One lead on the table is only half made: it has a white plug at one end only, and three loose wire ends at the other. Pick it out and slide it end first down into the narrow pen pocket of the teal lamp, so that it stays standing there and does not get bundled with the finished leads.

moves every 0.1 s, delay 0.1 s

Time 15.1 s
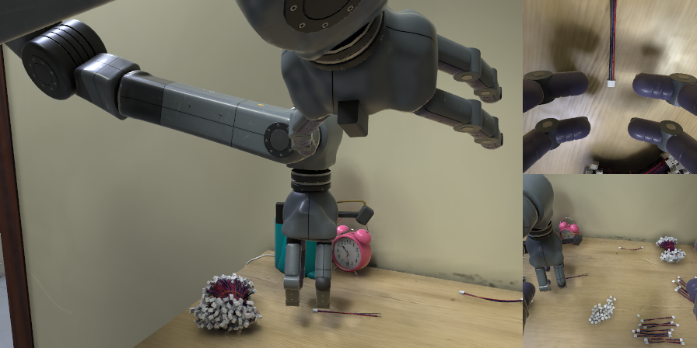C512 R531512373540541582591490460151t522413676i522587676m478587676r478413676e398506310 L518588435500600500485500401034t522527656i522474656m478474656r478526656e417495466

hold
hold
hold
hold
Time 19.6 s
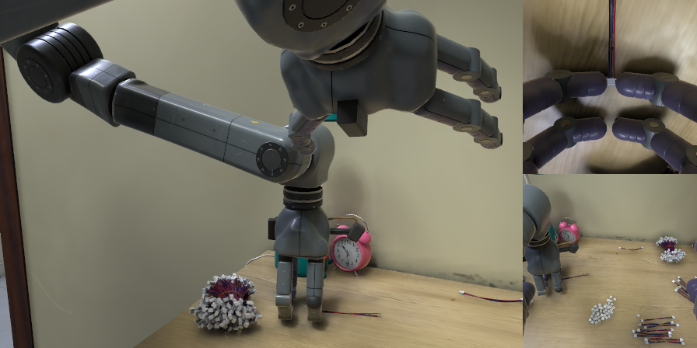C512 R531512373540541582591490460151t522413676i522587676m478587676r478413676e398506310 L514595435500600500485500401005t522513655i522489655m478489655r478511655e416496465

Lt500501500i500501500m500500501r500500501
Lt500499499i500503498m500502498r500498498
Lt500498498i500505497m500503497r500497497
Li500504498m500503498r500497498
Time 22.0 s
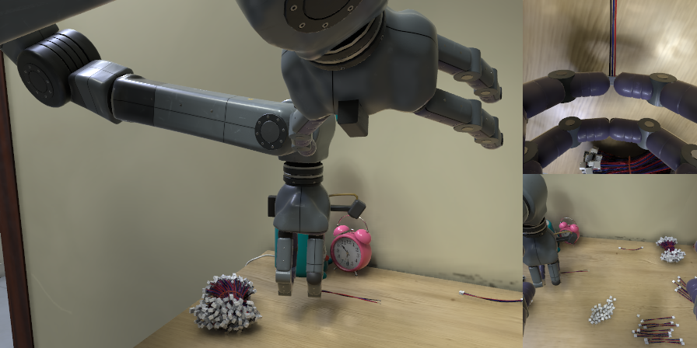C512 R531512373540541582591490460151t522413676i522587676m478587676r478413676e398506310 L514586435500600500485500401003t522512656i522490656m478493655r478508655e414498469

L510481503505511492500
L512477505507514490500
L511476507509517488500
L508477510510519487500e490506528
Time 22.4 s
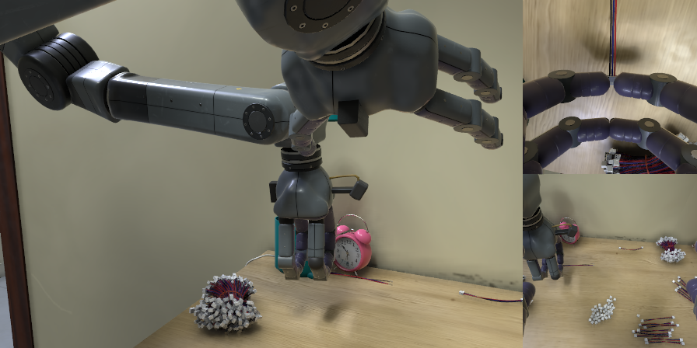C512 R531512373540541582591490460151t522413676i522587676m478587676r478413676e398506310 L519578437512599507470511405003t522512656i522490656m478493655r478508655e412500473

L503481514512520487500e487506533
L499485517512520488500e485505534
L496488518513520489500
L494490520514519490500
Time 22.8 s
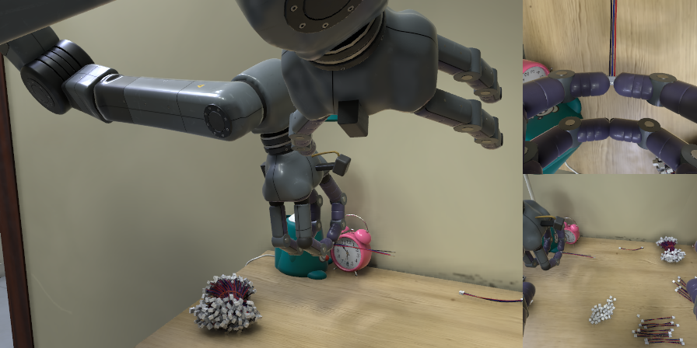C512 R531512373540541582591490460151t522413676i522587676m478587676r478413676e398506310 L522568443535592517447534422002t522512656i522490656m478493655r478508655e406503487

L492492520515519490500
L491493520516519491500
L489494520518517492500
L488494520519516492500
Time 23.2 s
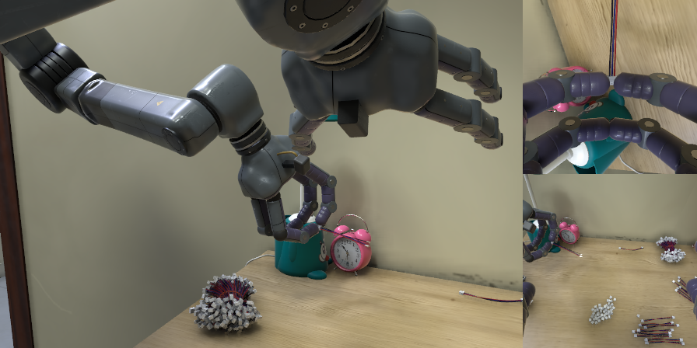C512 R531512373540541582591490460151t522413676i522587676m478587676r478413676e398506310 L519564452554581524435558451002t522512655i522490656m478493655r478508655e399503502

L487494518520516493500e489492528
L487494517521514493500e491490525
L488493516521513494500
L488493514522512495500
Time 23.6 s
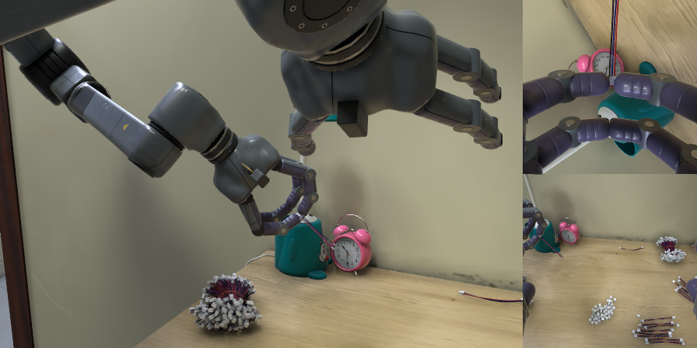C512 R531512373540541582591490460151t522413676i522587676m478587676r478413676e398506310 L515561459567567531434573483002t522512655i522490656m478493655r478508655e393500514

L489492514523511495500
L489491513524510495500
L490490513525509496500e500492511
L491489512525508497500e502491510
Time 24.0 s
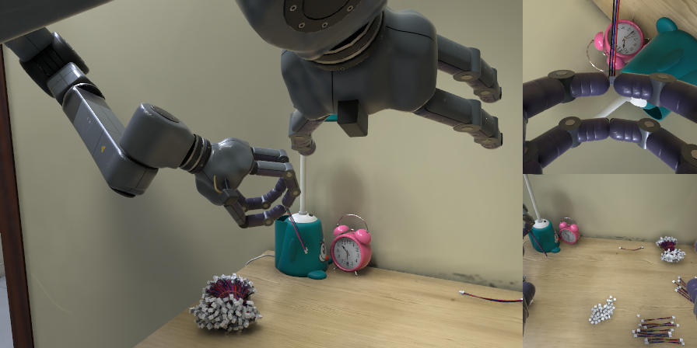C512 R531512373540541582591490460151t522413676i522587676m478587676r478413676e398506310 L509556467579547538442577526002t522512655i522490656m478493655r478508655e390496520

L493488513525507497500e502492508
L494487514525506497500e502492508
L495486515525506497500e502491509
L496485516525506497500e502489510
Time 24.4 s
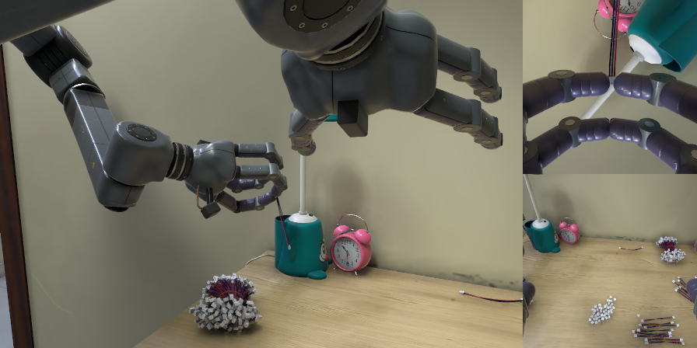C512 R531512373540541582591490460151t522413676i522587676m478587676r478413676e398506310 L506549472586528543450562561002t522512655i522490656m478493655r478508655e391492525

L498483517524505497500
L500483517523504498500
L501485516521504499500
L501486514519503499500
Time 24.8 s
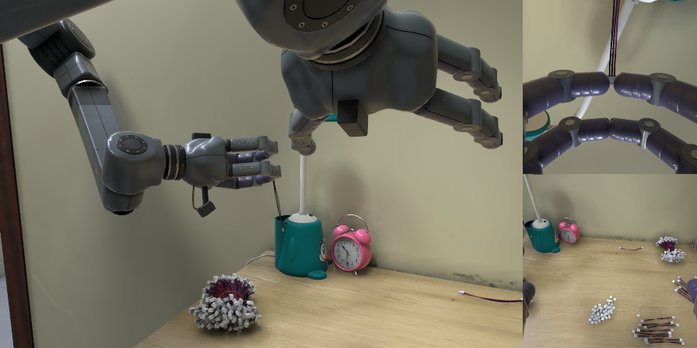C512 R531512373540541582591490460151t522413676i522587676m478587676r478413676e398506310 L505542480590509543457536583002t522512655i522490656m478493655r478508655e391487529

L500488511515502499500
L500490509512502499500
L500494507509502499500e502492505
L501496504505501499500
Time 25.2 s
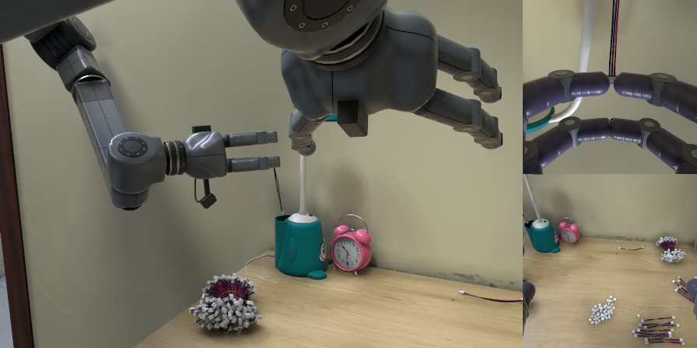C512 R531512373540541582591490460151t522413676i522587676m478587676r478413676e398506310 L505536485592498539461514591002t522512655i522490656m478493655r478508655e391483533

L501498502502500500500
hold
hold
hold
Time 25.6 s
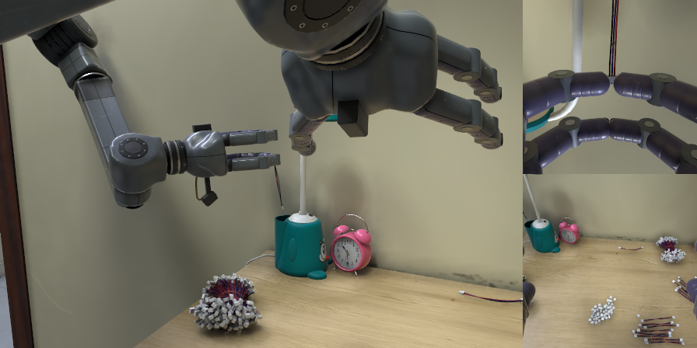C512 R531512373540541582591490460151t522413676i522587676m478587676r478413676e398506310 L505535486592495538462510592002t522512655i522490656m478493655r478508655e392482534

hold
hold
hold
hold
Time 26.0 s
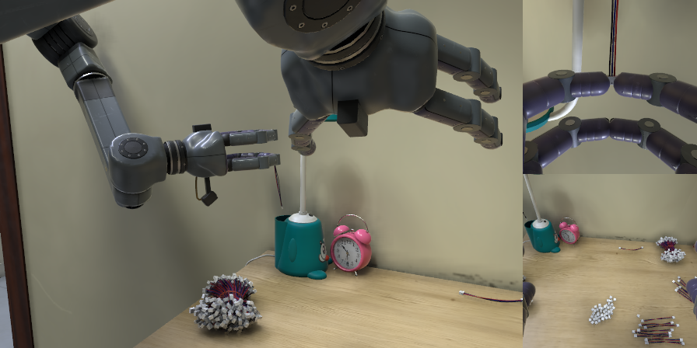C512 R531512373540541582591490460151t522413676i522587676m478587676r478413676e398506310 L505535486592495538462510592002t522512655i522490656m478493655r478508655e392482534

hold
Lt500497499i500507496
hold
hold
